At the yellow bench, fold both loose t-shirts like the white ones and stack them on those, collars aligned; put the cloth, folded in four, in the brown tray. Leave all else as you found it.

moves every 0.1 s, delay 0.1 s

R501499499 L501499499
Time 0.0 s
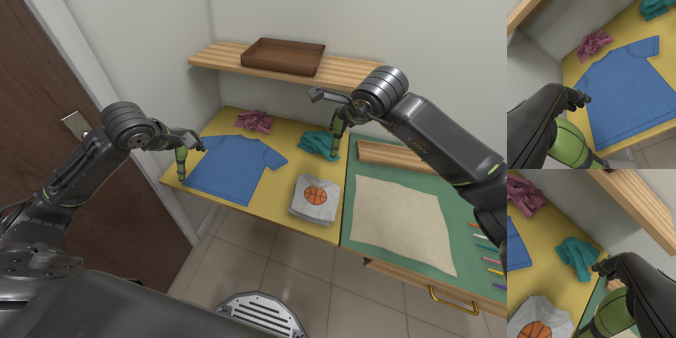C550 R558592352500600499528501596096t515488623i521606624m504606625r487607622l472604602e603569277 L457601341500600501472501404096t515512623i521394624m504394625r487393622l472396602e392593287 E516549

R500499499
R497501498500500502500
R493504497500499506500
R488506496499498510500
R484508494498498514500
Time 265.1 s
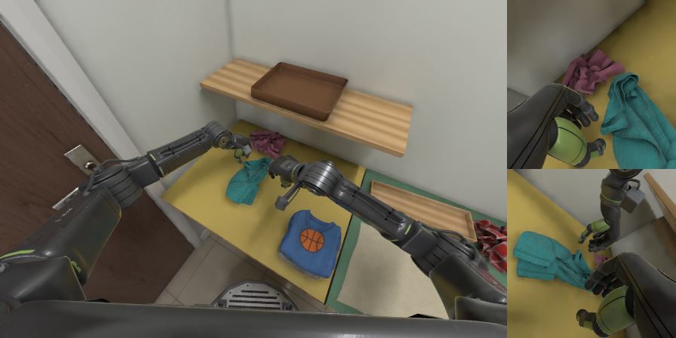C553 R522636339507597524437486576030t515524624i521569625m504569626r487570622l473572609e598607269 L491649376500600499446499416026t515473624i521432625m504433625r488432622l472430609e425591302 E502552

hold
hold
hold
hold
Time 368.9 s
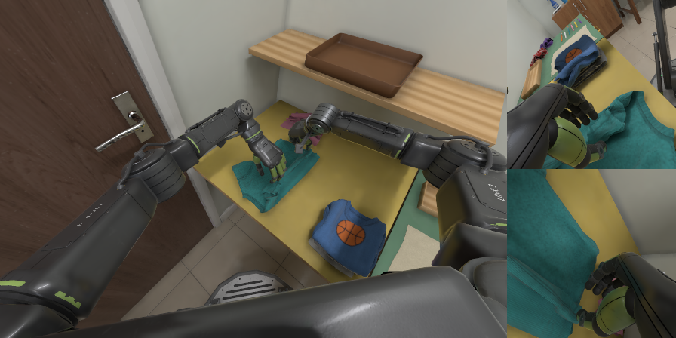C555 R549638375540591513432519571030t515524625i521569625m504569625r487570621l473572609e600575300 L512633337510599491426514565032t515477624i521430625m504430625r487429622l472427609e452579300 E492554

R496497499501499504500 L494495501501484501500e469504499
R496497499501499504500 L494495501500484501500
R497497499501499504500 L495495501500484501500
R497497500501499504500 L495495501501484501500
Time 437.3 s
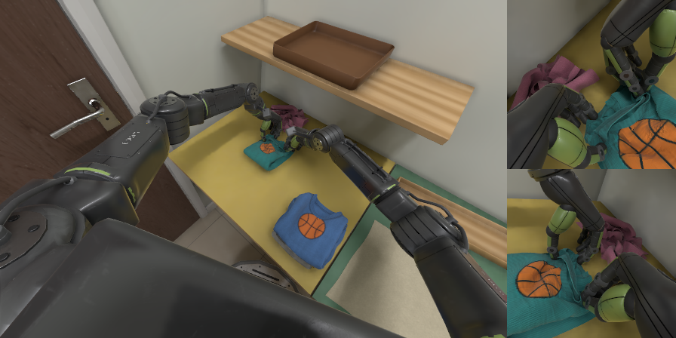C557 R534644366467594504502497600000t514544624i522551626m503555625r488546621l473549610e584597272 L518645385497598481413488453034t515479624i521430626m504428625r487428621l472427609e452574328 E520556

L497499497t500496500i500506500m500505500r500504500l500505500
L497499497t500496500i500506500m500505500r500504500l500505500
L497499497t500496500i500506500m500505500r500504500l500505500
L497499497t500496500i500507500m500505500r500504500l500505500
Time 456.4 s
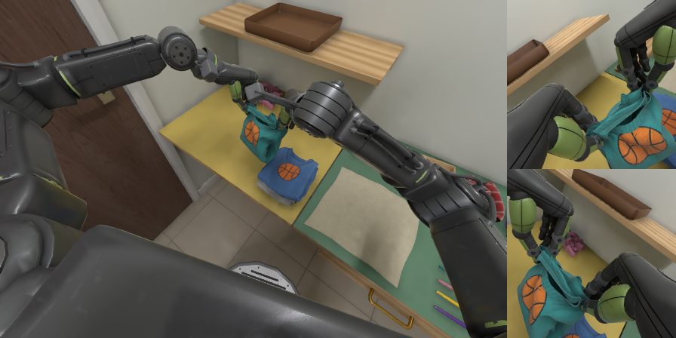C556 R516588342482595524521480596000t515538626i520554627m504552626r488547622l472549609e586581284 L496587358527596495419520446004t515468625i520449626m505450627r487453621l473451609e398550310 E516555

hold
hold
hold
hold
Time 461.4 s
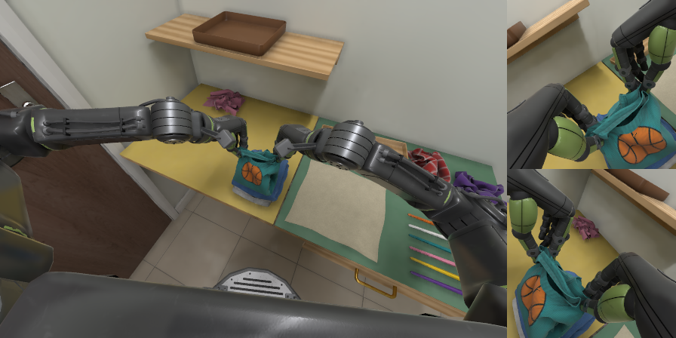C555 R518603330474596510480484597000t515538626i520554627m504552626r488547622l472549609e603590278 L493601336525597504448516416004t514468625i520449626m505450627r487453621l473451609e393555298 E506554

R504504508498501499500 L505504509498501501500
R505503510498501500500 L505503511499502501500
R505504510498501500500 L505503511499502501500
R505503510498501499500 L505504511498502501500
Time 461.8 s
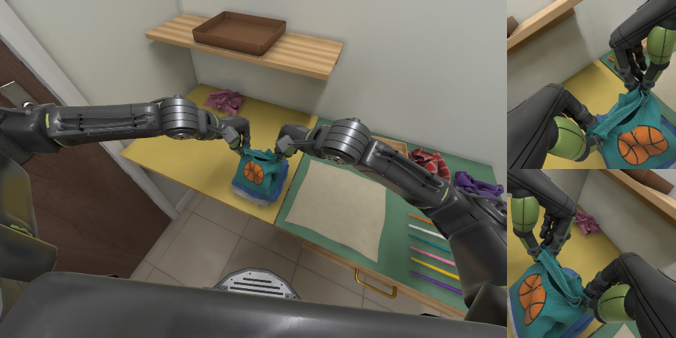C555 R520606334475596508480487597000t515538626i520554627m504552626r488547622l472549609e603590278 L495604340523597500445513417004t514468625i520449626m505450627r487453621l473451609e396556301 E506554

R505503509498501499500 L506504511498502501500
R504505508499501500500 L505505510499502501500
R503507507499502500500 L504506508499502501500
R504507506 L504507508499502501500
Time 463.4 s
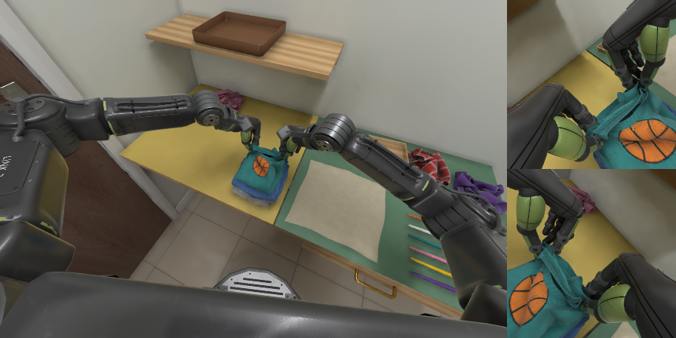C555 R525620347478597499487498599000t515538626i520554627m504552626r488547622l472549609e600592279 L501618355516598490436502423004t514468625i520449626m505450627r487453621l473451609e409559309 E506554

R502508504 L502508504499501501500
R501506503499500500500 L502507503499501501500
R501505501499501500500 L501505502499501501500
R501505501499501500500e499498502 L500504502499501501500
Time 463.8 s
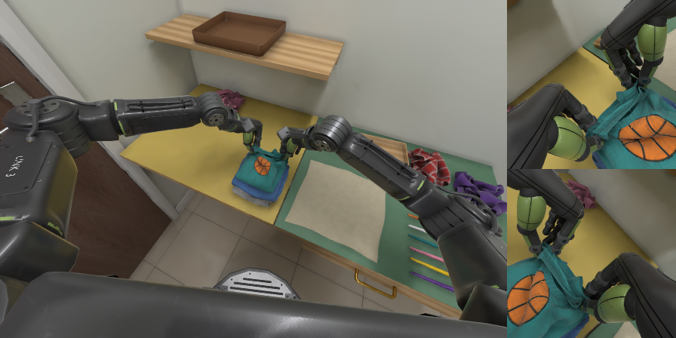C555 R526624349477597497488500599000t515538626i520554627m504552626r488547622l472549609e599593279 L502622357514598487434500425004t514468625i520449626m505450627r487453621l473451609e412561311 E506554

R500505501499500500500 L501505501499501501500
R500505501499500500500 L501505501499501501500
R500505500498500500500 L500504501499501501500
L500502501
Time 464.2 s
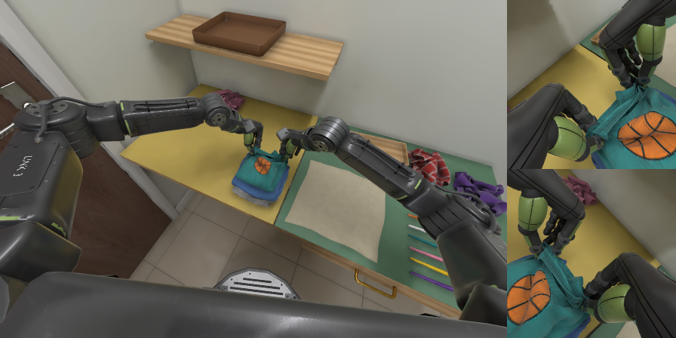C555 R526627349477597495488502599000t515538626i520554626m504552626r488547622l472549609e599593279 L503625358513598485433498426004t514469625i520449626m505450627r487453621l473451609e414562311 E506554

hold
R500499499
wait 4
L499499499
hold
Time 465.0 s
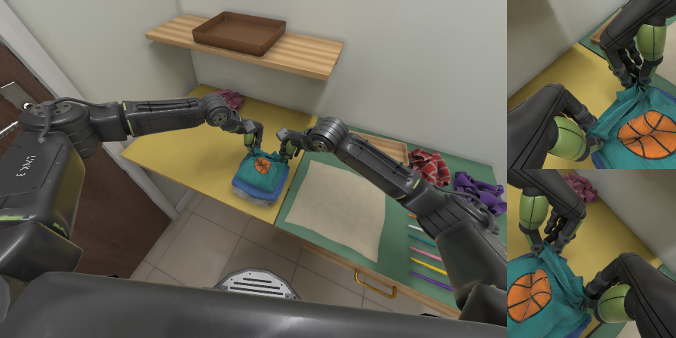C555 R526628350477597494488503599000t515538626i520554626m504552626r488547622l472549609e599593279 L503626358512598485433497426004t514469625i520449626m505450627r487453621l473451609e415562311 E506554

hold
hold
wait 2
R500501500498502499500 L500501501499501502500
R500503500497503499500 L501502502498501503500
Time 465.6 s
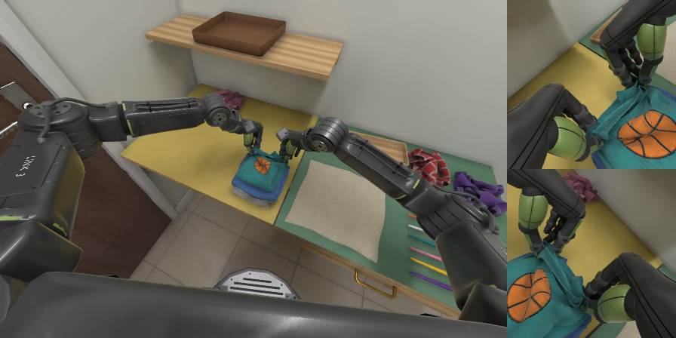C555 R526628350478597494489504599000t515538626i520554626m504552626r488547622l472549609e599593279 L502626358512598484433496426004t515469625i520449626m505450627r487453621l473451609e415562311 E506554

R500502500498502500500 L501501501498500502500
hold
hold
hold
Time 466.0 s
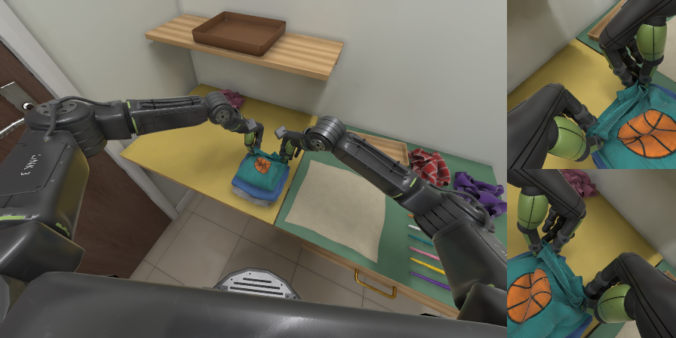C555 R526629350478597492491507599000t515538626i520554626m504552626r488547622l472549609e597593280 L503627359509598482432493427004t515469625i520449626m505450627r487453621l473451609e417562312 E506554

hold
R500499500 L501499500
R500499501t501516494i500490497m500498498r499504500l499504500 L501499501t502482494i500508497m499502497r500496501l499496500
R501499502t500501498i501503499m500508499r499513501l499514501 L501499501t501495498i501494501m499491499r499486502l498487501
R501499502t500487499i500513500m500513500r499523502l499522501 L501499501t501506499i501483500m499483499r499476502l499481500
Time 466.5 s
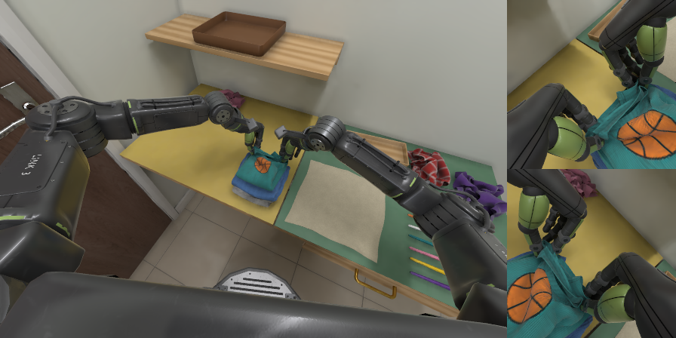C555 R526629350478597492491507599000t515538626i521554627m504552626r488548622l472549609e597593280 L503627359509598482432493427004t515469625i520449626m505450626r487453621l473451609e417562312 E506554

Rt500484499i500516499m500517500r500517500l500517500 L502499501t500510500i500483500r500484500l500484500
R501498501t500484500i500515499m500513500r501508499l501507499 L502499501t500512500i500483499m500486500r501493498
R501499502t500493500i500507499m500507500r501504498l502505499 L501499501t500506500i500493499m500493500r501496498l501493499e504498502
R501499502m500502500 L500499502t500501500e502497501
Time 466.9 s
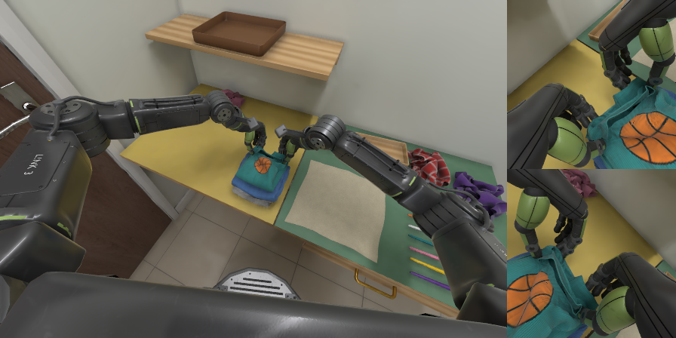C555 R527629351478597492491507599029t515525624i521569626m504569626r487568622l471569610e597593281 L504627360509598482432493427029t515476625i521431626m504433625r487433622l472432610e418562313 E506554

R500499501i500499500r500503500 L501498502i500501500
R500498501i500499500 L501499501i500501500l500499500
R500498501 L501499501
R501499502 L501499501m500501500
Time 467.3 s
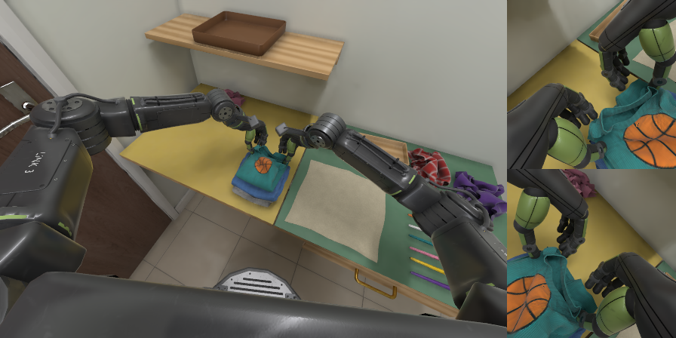C555 R527628352478597492491507599033t515523624i521570625m504571626r488571622l473573609e597592281 L504626361509598482432493427033t515477625i521429625m504429625r488429621l472427609e419561313 E506554

R501499502 L501499501
R501499501 L501499501
hold
hold
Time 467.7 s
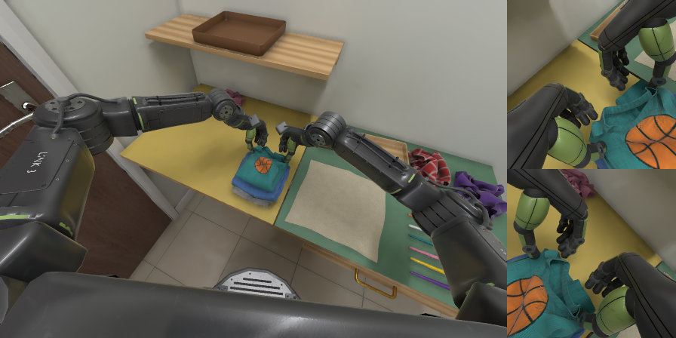C555 R527628353478597492491507599033t515523624i521570625m504571626r488571622l473573609e597592281 L504627362509598482432493427032t515477625i521430625m504430625r488429621l472427609e420562314 E506554

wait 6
R501499502 L501499501
R502499505500499501500 L503499504
R502499506500498501500 L504499505
R502500505 L503499505
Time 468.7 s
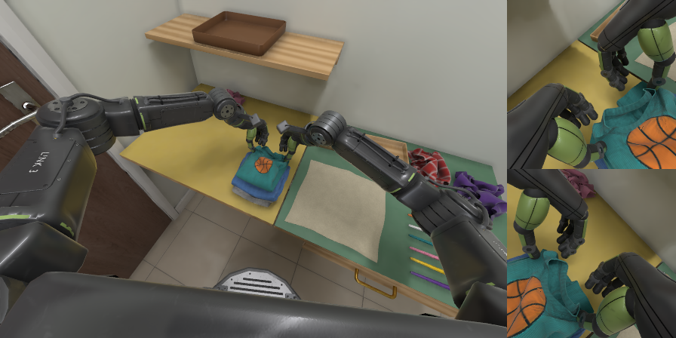C555 R528628354477597491491507599033t515523624i521570625m504571626r488571622l473573609e596592282 L505627363509598482432493427032t515477625i521430625m504430625r488429621l472427609e421562314 E506554

R502500505500499501500 L503499504
R502500505500499501500 L503499504
R502499505500498501500 L503500504
R502499505 L503500504
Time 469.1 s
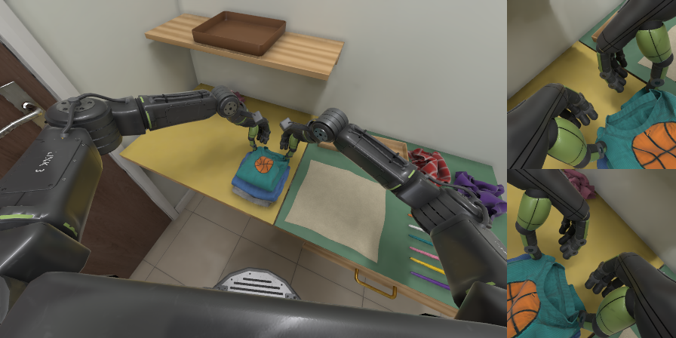C555 R529629357476597491489507599033t515523624i521570625m504571626r488571622l473573609e596592282 L507627366509598482432493427032t515477625i521430625m504430625r488429621l472427609e424562315 E506554

R502500505500499501500 L503499504
R501500504500499501500 L503499504
R501499502
hold
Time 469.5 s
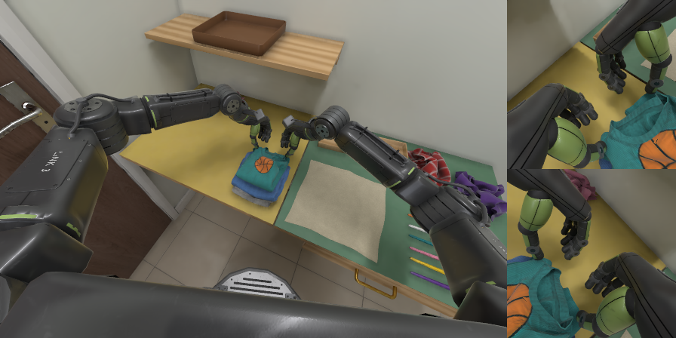C555 R530629360475596490486507599033t515523624i521570625m504571626r488571622l473573609e595591283 L508627368509598482432493427032t515477625i521430625m504430625r488429621l472427609e426563315 E506554

hold
hold
hold
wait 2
R500492498502500500500 L499492499501500498500
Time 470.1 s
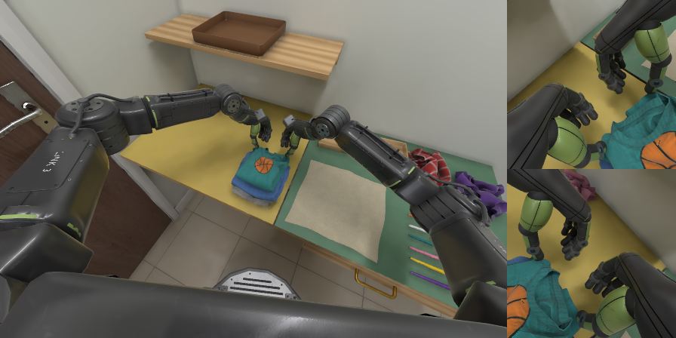C555 R530629360475596490486507599033t515523624i521570625m504571626r488571622l473573609e595591283 L508627368509598482432493427032t515477625i521430625m504430625r488429621l472427609e426563315 E506554

R501484496504501501500 L498485499503499497500
R501481496505501501500 L497481499504499497500
R501482495504501500500 L498481498503499497500
R501482496504501500500 L498482498503499497500
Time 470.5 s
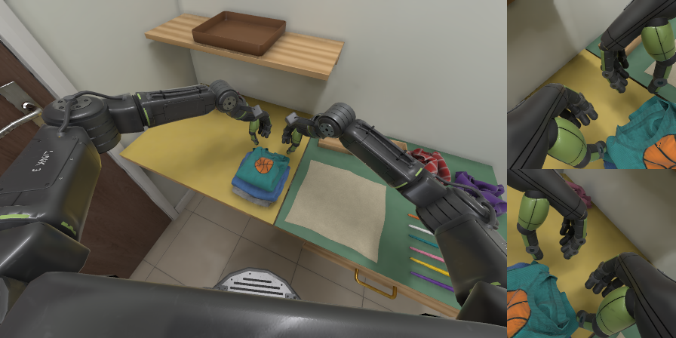C555 R530623359474597496487501599033t515523624i521570625m504571626r488571622l473573609e598590282 L508621368513598486433499426032t515477625i521430625m504430625r488429621l472427609e423561315 E506554

R501483497504501501500 L498484498503499497500e492493498
R501490498 L498490499e496495499
R501496498 Le500498500
hold
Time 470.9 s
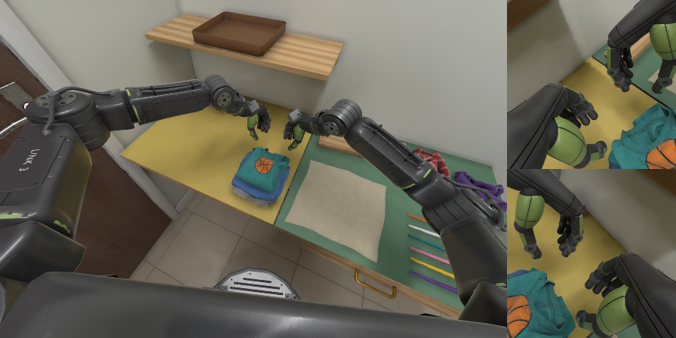C555 R531618358473596500489497599033t515523624i521570625m504571626r488571622l473573609e600590281 L507616368517598490434503425032t515477625i521430625m504430625r488429621l472427609e419559314 E506554

hold
R496499495500503498500t500506500i500494500m500493500r500494500l500495500 L492496499502499500500
R493498491499506496500t500512500i500488500m500487500r500488500l500489500 L484494500503498500500
R491496490499507495500t500512500i500488500r500488500l500488500 L480493500503498500500
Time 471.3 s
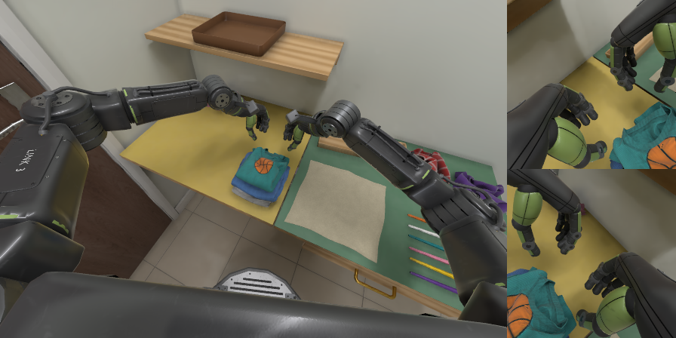C555 R530618357475597500492497600027t515525624i521567625m504567626r488568622l473570610e599590281 L504616368517598492435505424032t515477625i521430625m504430625r488429621l472427609e418558313 E506554

R492496491499507495500t500504499i500498499m500499499r500493500l500493500 L480493500503498500500
R492497490499507495500t501509497i500496498m500497498r500497500l500496500 L481493501503497500500
R492497490499507495500t500501500i500498500m500498500 L482493501502497500500
R493497490499507495500t500507498i500494499m500495499 L482493500503497500500
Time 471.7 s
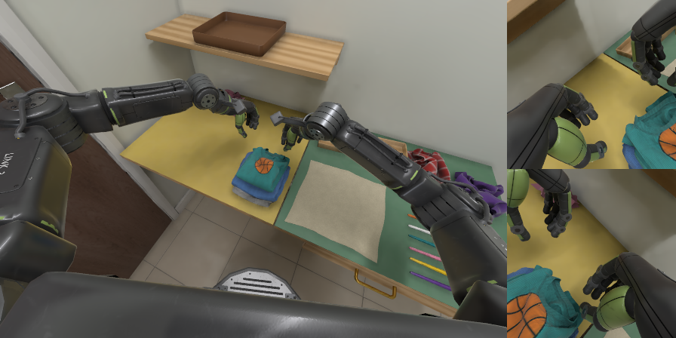C555 R527617353483598501502499600008t516536623i521559624m504560625r488559622l472560610e596590284 L496613369517598497438508422032t515477625i521430625m504430625r488429621l472427609e411557310 E506554

R493498490499507496500t501510497i499493498m500496499 L481494500503497500500
R493501491499507496500t500499501i500500501m500500501e490500507 L483495500503498500500e488495493
R494504491499506497500t500499501i500501501m500500501e491500506 L486496499502499501500
R494506491500506497500 L487497499502499501500
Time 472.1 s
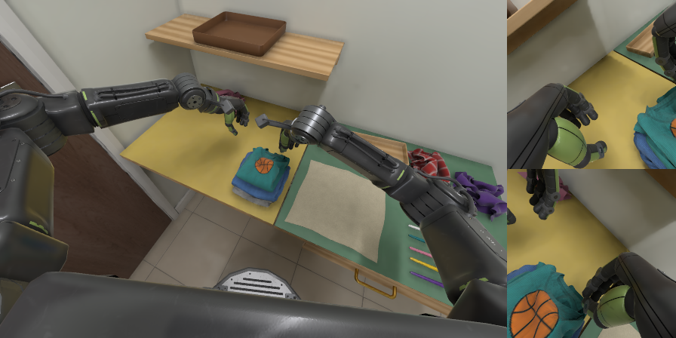C555 R524617349489599501513500599000t516540623i521555625m504556625r488558622l472560610e591590287 L489611370517599501441511420032t515477625i521430625m504430625r488429621l472427609e405556307 E506554

R495506491500506497500t499497501i500502500m500501500 L487497499503498501500
R495506491499506497500 L486497499503498501500
R495505492499506497500 L487497499502499501500
R497503495 L492498499
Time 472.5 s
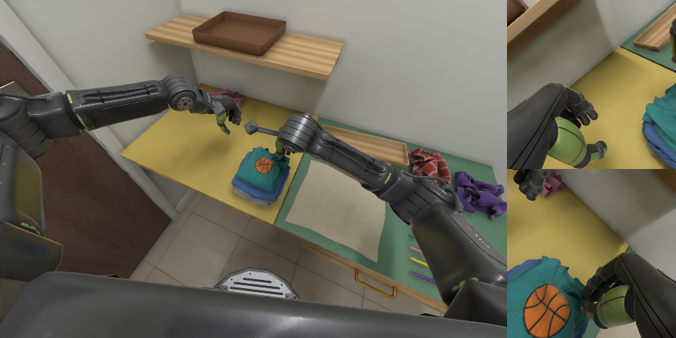C555 R522620346494600501522500597006t515537624i521557625m504557625r488558622l472560610e587591288 L482610370516599506442514419032t515477625i521430625m504430625r488429621l472427609e400555304 E506554

hold
hold
hold
hold
